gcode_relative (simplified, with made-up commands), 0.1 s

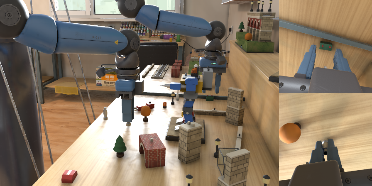R 270 4 831, 0 0 -100, 0 -100 0, 12. L 525 309 846, 0 0 -100, 100 9 0, 38. Base. Camera 461 -747 1138, -19 94 -29, 98 20 0

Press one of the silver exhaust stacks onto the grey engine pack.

T1 G91 G1 X0.2 Y0.2 Z11.8 A0.0 B0.0 C0.0 S0.0
T2 G91 G1 X0.0 Y0.0 Z0.0 A0.0 B0.0 C0.0 S38.8
